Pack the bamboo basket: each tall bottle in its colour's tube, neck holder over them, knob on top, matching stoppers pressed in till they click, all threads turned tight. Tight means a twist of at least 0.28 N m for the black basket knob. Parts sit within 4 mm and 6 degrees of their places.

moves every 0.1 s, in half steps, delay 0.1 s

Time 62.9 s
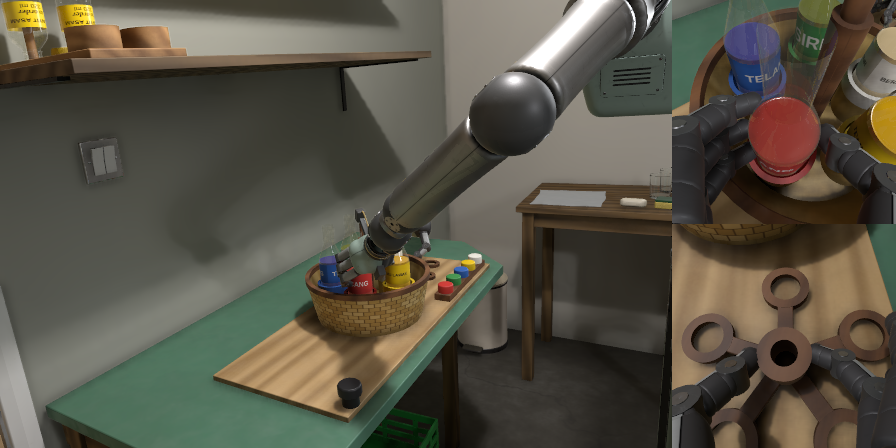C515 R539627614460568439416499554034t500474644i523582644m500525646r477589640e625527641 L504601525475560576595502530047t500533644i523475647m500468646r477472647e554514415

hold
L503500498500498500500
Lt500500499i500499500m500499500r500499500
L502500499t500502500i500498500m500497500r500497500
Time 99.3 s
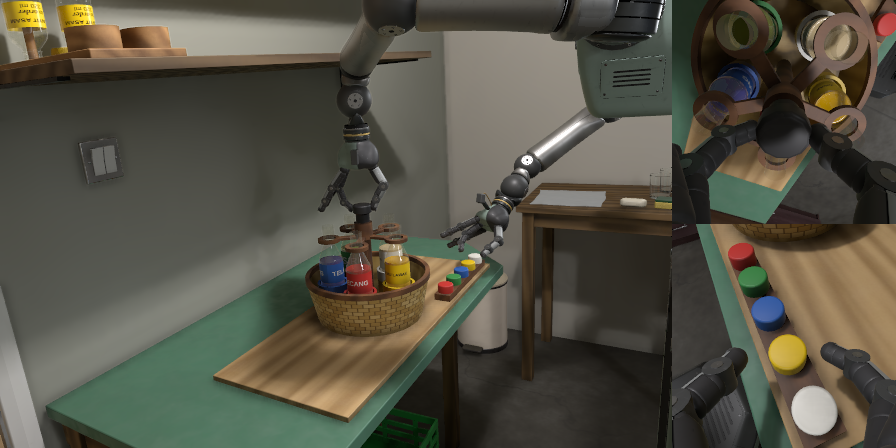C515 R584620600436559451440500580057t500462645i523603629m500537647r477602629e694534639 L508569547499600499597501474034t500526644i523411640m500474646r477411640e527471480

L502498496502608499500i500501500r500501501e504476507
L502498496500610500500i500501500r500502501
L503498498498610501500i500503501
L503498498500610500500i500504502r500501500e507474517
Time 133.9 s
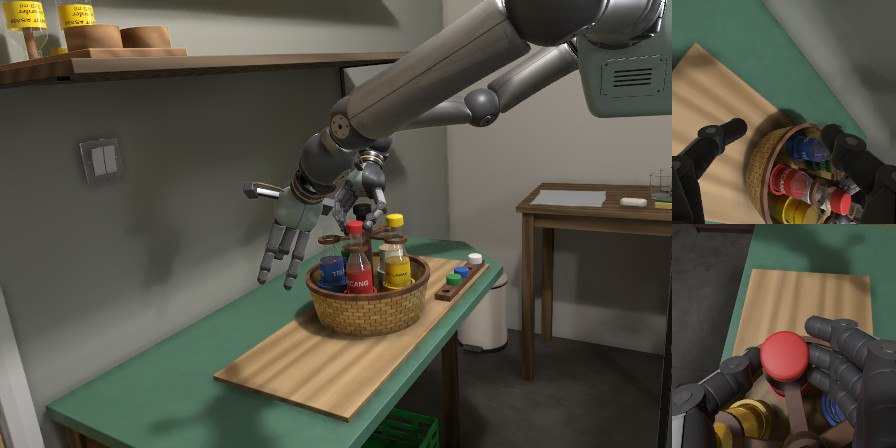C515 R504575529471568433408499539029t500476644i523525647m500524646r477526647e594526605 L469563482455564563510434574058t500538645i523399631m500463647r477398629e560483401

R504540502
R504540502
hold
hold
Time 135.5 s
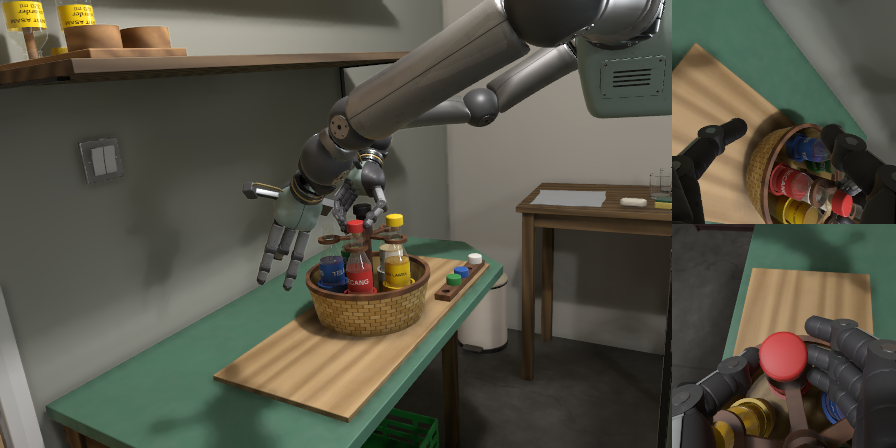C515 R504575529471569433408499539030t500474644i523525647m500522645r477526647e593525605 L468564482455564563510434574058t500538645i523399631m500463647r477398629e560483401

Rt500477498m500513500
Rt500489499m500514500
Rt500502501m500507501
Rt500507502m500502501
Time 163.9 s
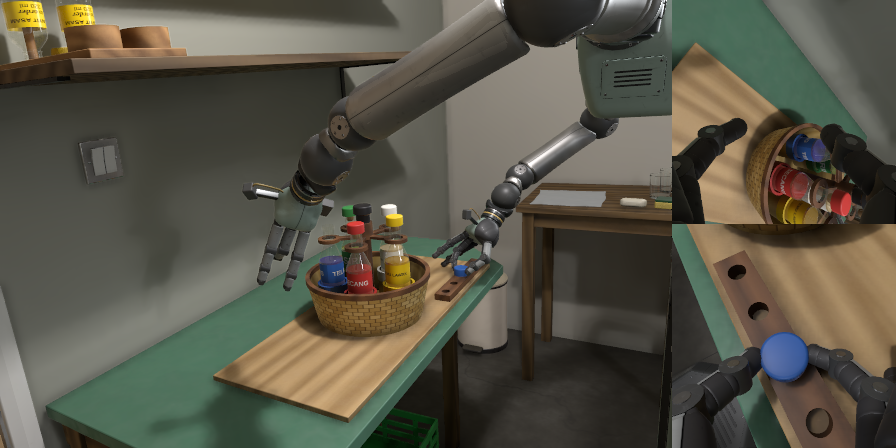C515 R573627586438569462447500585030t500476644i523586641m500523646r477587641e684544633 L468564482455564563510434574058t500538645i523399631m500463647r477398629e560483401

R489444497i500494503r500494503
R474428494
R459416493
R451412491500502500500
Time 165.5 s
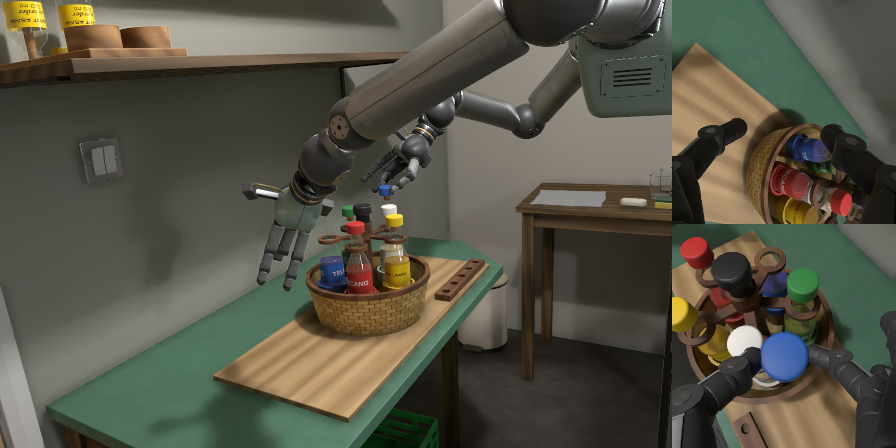C515 R524564572436569465452500588030t500476644i523579645m500523646r477579645e631540633 L468564482455564563510434574058t500538645i523399631m500463647r477398629e560483401

R413480442500504500500
R414494439e418480441
R418512439501502502500e432482442
R423528443e444488440
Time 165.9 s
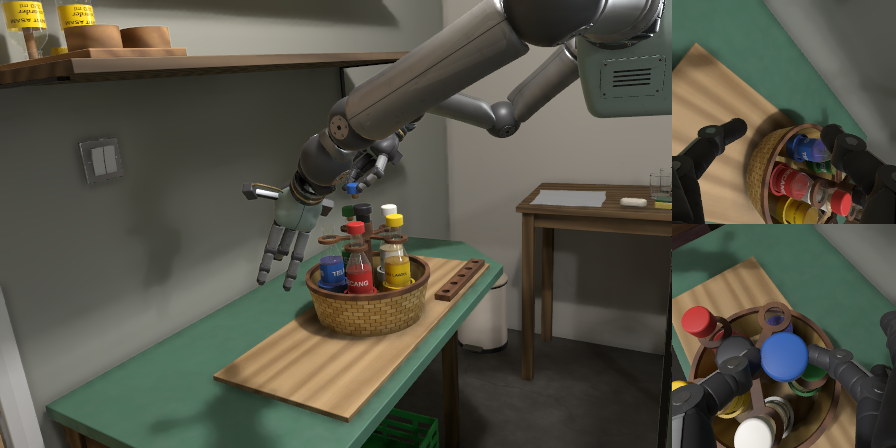C515 R504560559436569466453500589030t500476644i523579645m500523646r477579645e611536621 L468564482455564563510434574058t500538645i523399631m500463647r477398629e560483401

R442534452e460494447
R460534463e474498459
R480520481
R498506497
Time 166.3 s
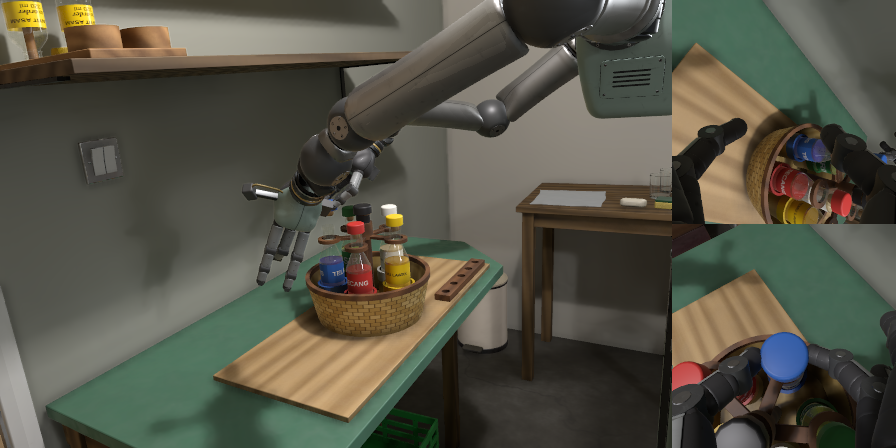C515 R490567548436569467454500589030t500476644i523579645m500523646r477579645e601534610 L468564482455564563510434574058t500538645i523399631m500463647r477398629e560483401

hold
hold
hold
hold
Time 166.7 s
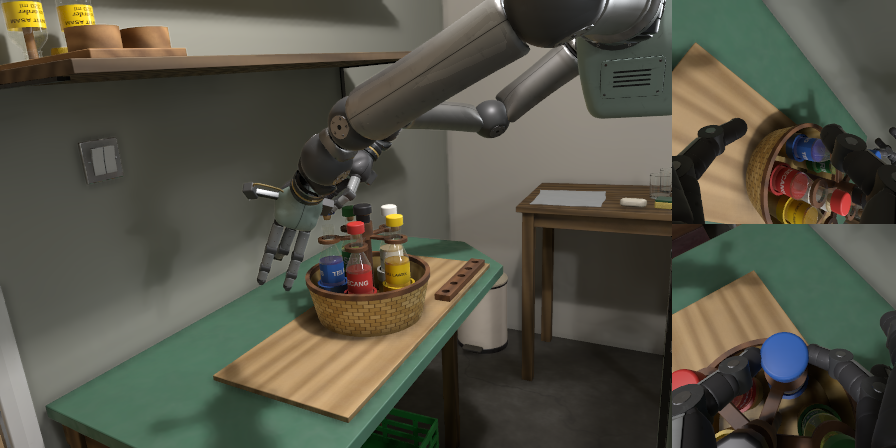C515 R489568548435569467454499589030t500476644i523579645m500523646r477579645e601534609 L468564482455564563510434574058t500538645i523399631m500463647r477398629e560483401

R502510499
R501520497
R502524496
R502522499
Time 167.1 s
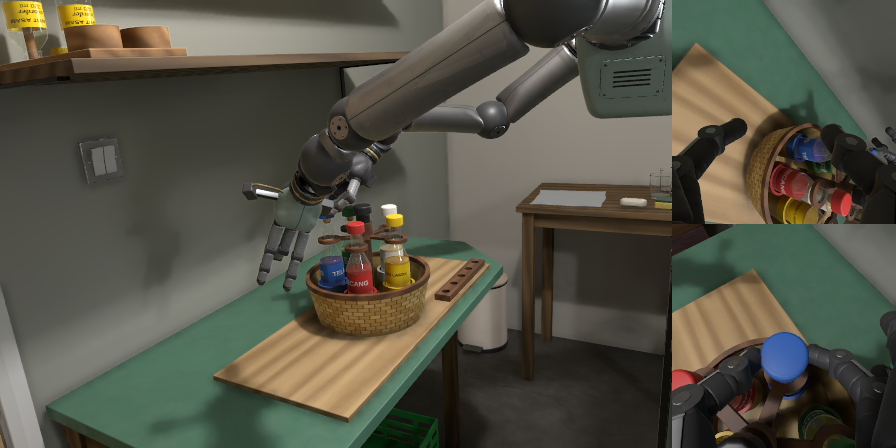C515 R489571547436569467454499589030t500476644i523579645m500523646r477579645e602535609 L468564482455564563510434574058t500538645i523399631m500463647r477398629e560483401

R503522501
R503520501498502501500
R504520500
R505526501
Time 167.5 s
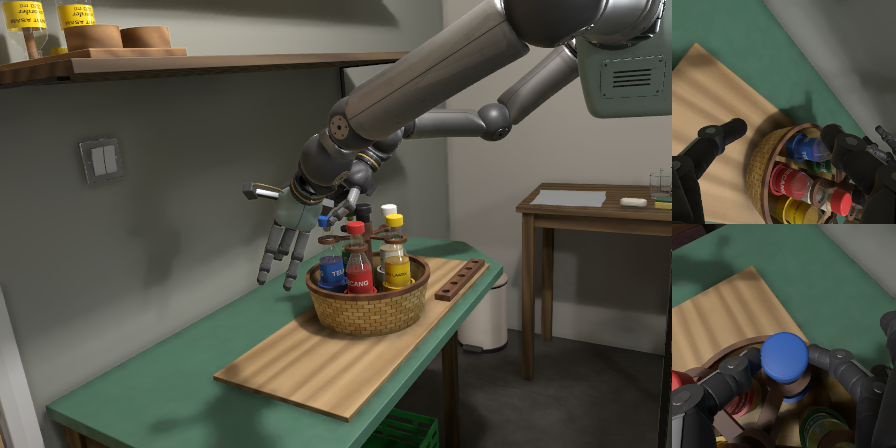C515 R489575547435568467454500589030t500476644i523579645m500523646r477579645e603536608 L468564482455564563510434574058t500538645i523399631m500463647r477398629e560483401

R505534504
R502540503
R502542503
R505540504
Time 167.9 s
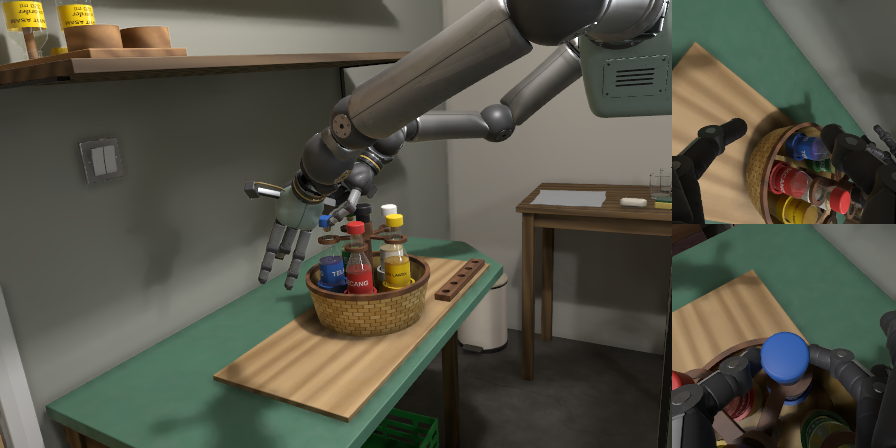C515 R489575547433567466455500589029t500477643i523579645m500524646r477579645e603537607 L469563482455564563510434574058t500538645i523399631m500463647r477398629e560483401

hold
hold
R505544504
R505546504
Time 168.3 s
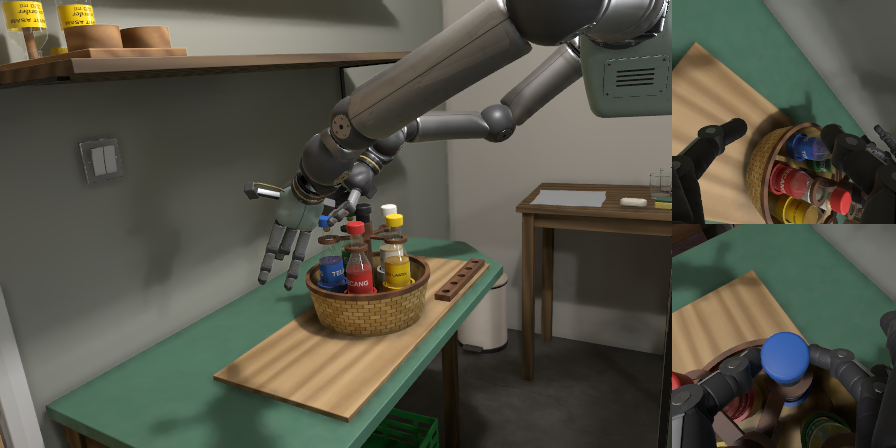C515 R489576547433566466455500589029t500477643i523579645m500524646r477579645e603537607 L469564482455564563510434574058t500538645i523399631m500463647r477398629e559483401

R506546503503500494500
hold
hold
hold
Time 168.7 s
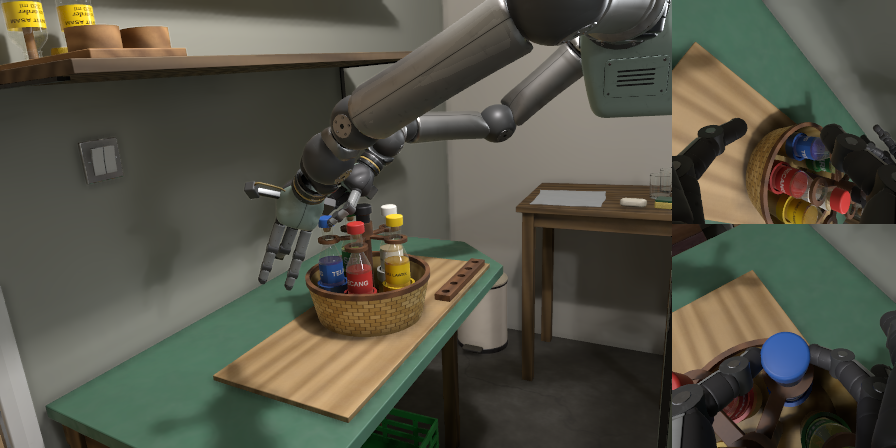C515 R489576547433566467455499589029t500477643i523579645m500524646r477579645e603537607 L469563482455564563510434574058t500538645i523399631m500463647r477398629e559483401

R505536504
R506526506e496496500
R505516504
R504506502
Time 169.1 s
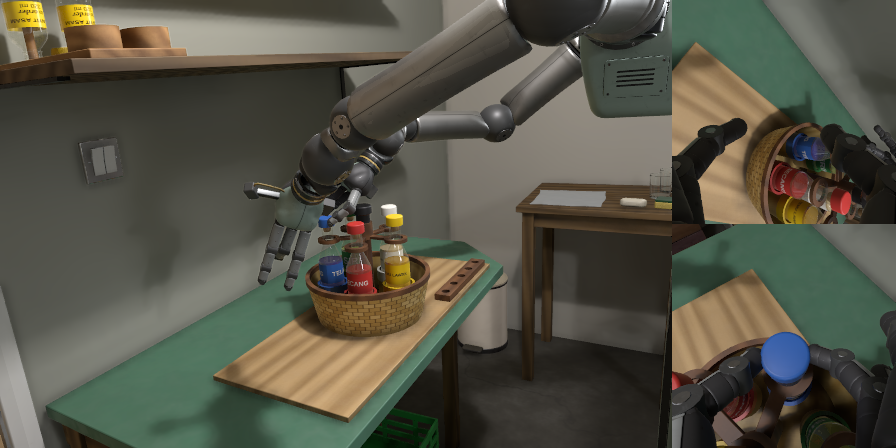C515 R489576547434567467455499589029t500477643i523579645m500524646r477579645e603537608 L469564482455564563510434574058t500538645i523399631m500463647r477398629e559483401

R504498502
R504490502
hold
hold
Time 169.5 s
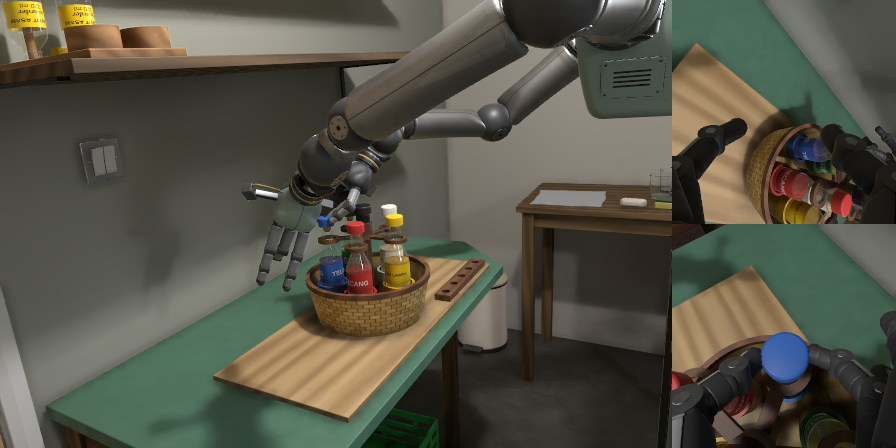C515 R489575547435569467455499589029t500476644i523579645m500524646r477579645e602536608 L468564482455564563510434574058t500538645i523399631m500463647r477398629e560483401

hold
R504492500
hold
hold
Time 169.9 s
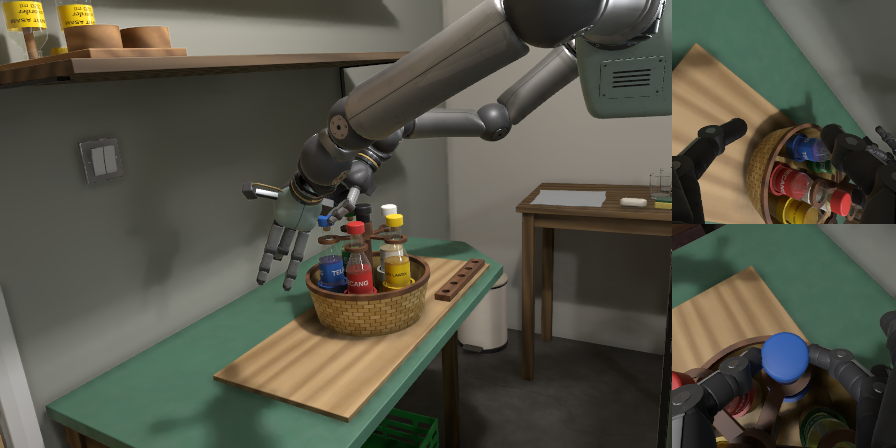C515 R489575547435569467455500589029t500476644i523579645m500524646r477579645e602536608 L468564482455564563510434574058t500538645i523399631m500463647r477398629e560483401

R504498502t500522491m500465484
R504502502500498500500t500507498m500489497
Rt500499500m500499500
Rm500500499
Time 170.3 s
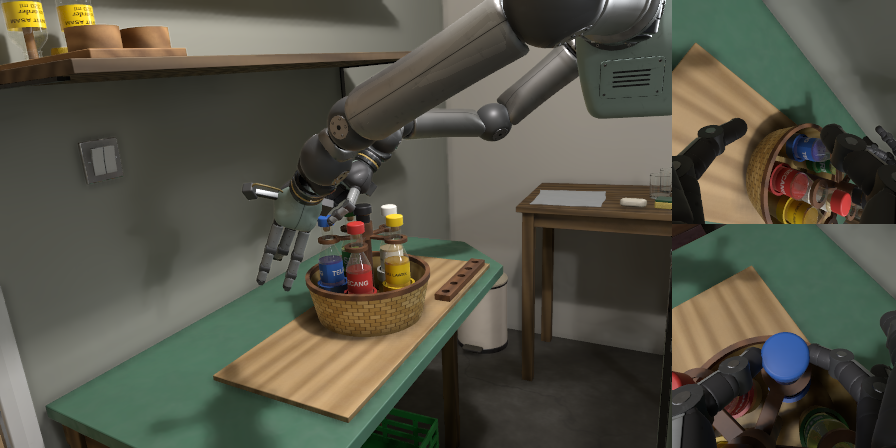C515 R489575547435569467454500589031t500476644i523579645m500524646r477579645e602536608 L468564482455564563510434574058t500538645i523399631m500463647r477398629e560483401

Rt500499500m500500499
hold
Rt500497500m500502500
Rt500492500i500509495m500507500r500509495
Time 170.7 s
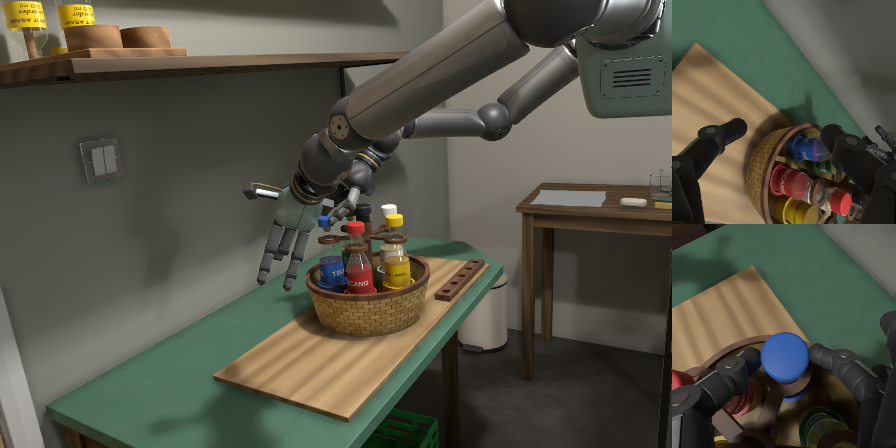C515 R489575547436569467454500589035t500474644i523579645m500526646r477579645e602536608 L468564482455564563510434574058t500538645i523399631m500463647r477398629e560483401

Rt500488500i500515491m500509500r500515491
Rt500490501i500516490r500516490
Rt500495501i500515490m500503501r500515490
Rt500499501i500510493r500510493
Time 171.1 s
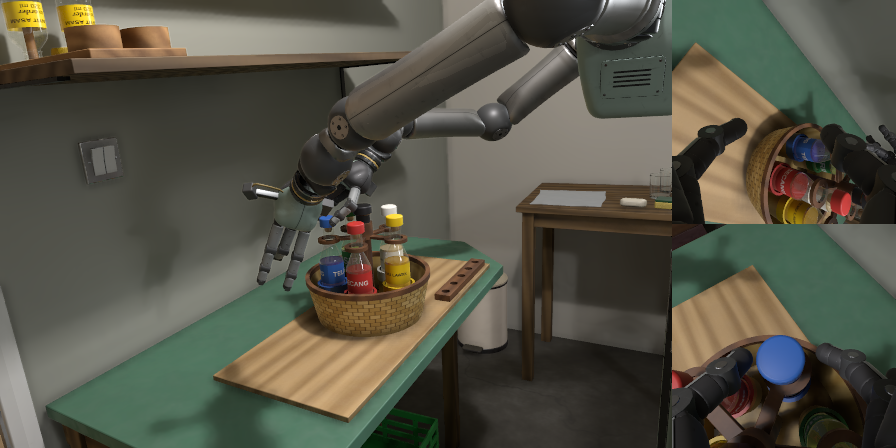C515 R489575547436569467454500589052t500464644i523591638m500534646r477591638e602536608 L468564482455564563510434574058t500538645i523399631m500463647r477398629e560483401

Ri500506495r500506495
R505498501
R505494501i500502498r500502498
R506490503
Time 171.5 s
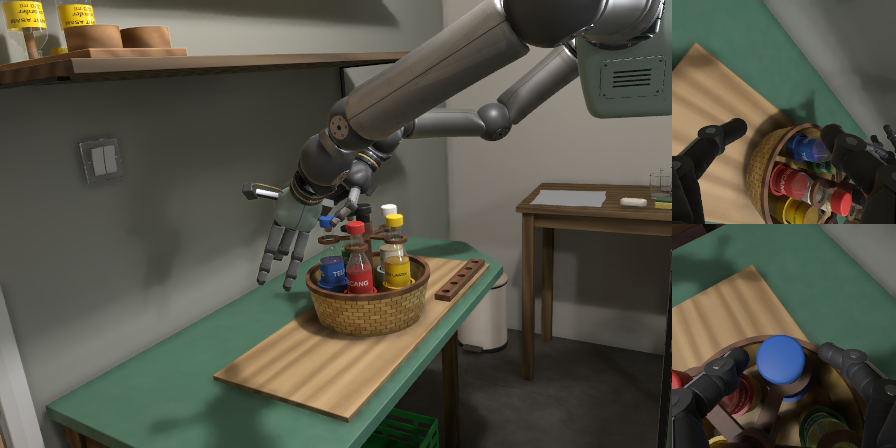C515 R489575547436569467454500589054t500463645i523601630m500535647r477601630e602536608 L468564482455564563510434574058t500538645i523399631m500463647r477398629e560483401

R509476508500502500500
R515460514
R523450528
R533450546e513488539
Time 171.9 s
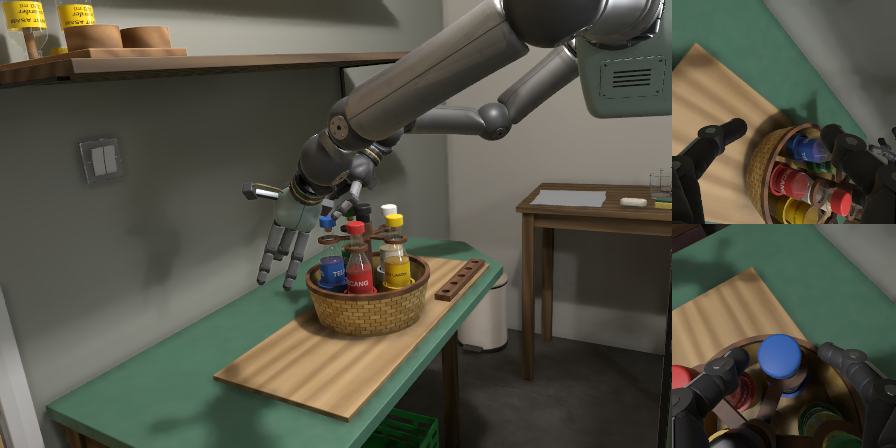C515 R490570549435569467455500589054t500463645i523602629m500535647r477602629e603535609 L468564482455564563510434574058t500538645i523399631m500463647r477398629e560483401

R541456564e522488550
R549464578e534494554
R554474586e543498558
R557480592e551496561
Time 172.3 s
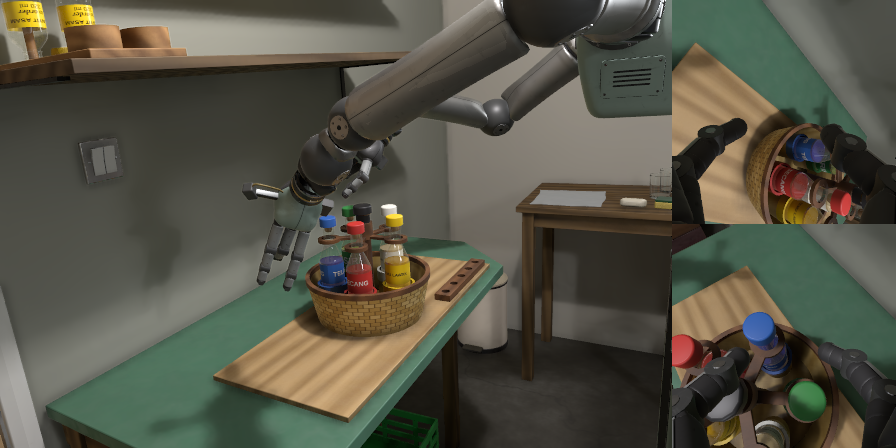C515 R498561561435569468455499589054t500463645i523602629m500535647r477602629e609534620 L468564482455564563510434574058t500538645i523399631m500463647r477398629e560483401

R556486590
R555490584
R549494573
R540496558
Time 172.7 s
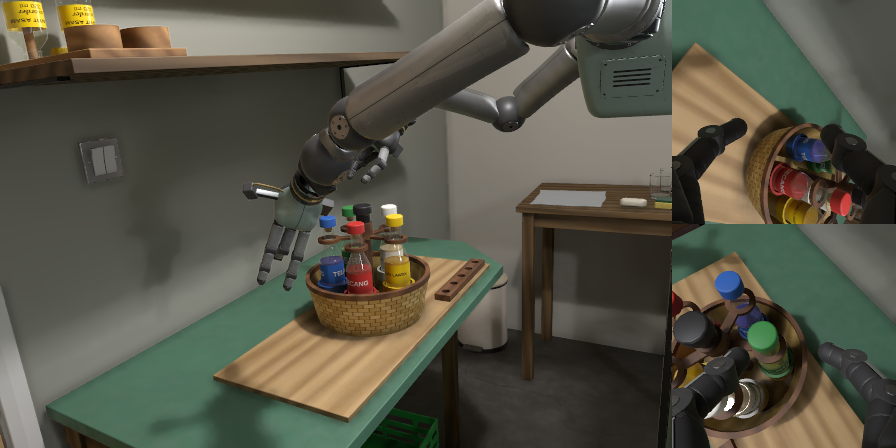C515 R510558580435569468455500589054t500463645i523602629m500535647r477602629e621534632 L468564482455564563510434574058t500538645i523399631m500463647r477398629e560483401

R527498540
R513498518
R505498504
hold
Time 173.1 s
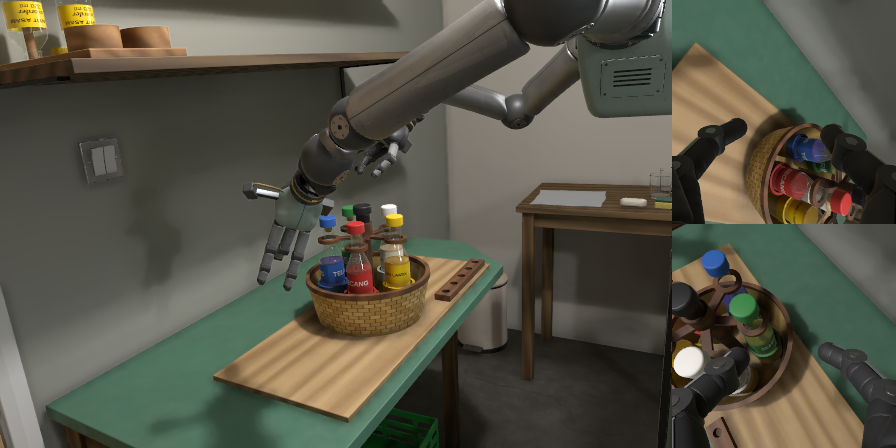C515 R516557589435569467455500589054t500463645i523602629m500535647r477602629e628533637 L468564482455564563510434574058t500538645i523399631m500463647r477398629e560483401

hold
hold
hold
hold
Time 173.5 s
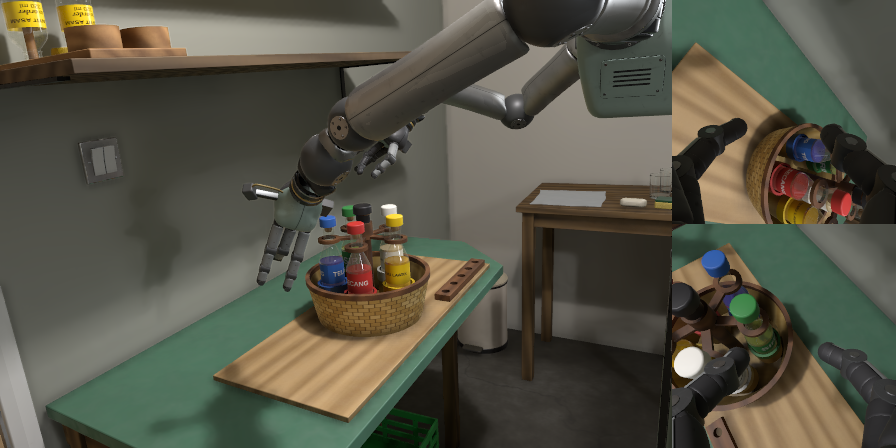C515 R516557589435569467455500589054t500463645i523602629m500535647r477602629e628533637 L468564482455564563510434574058t500538645i523399631m500463647r477398629e560483401

hold
hold
hold
hold
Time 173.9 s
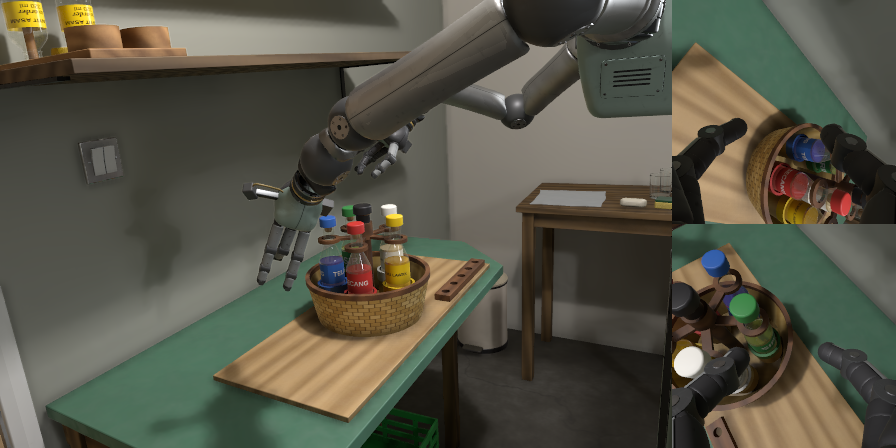C515 R516557589435569467455500589054t500463645i523602629m500535647r477602629e628533637 L468564482455564563510434574058t500538645i523399631m500463647r477398629e560483401

hold
hold
hold
hold
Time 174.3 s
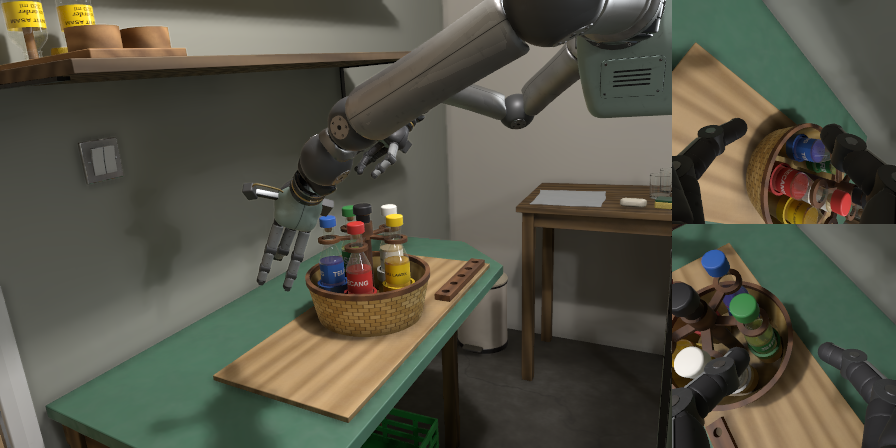C515 R516557589435569467455500589054t500463645i523602629m500535647r477602629e628533637 L468564482455564563510434574058t500538645i523399631m500463647r477398629e560483401

done
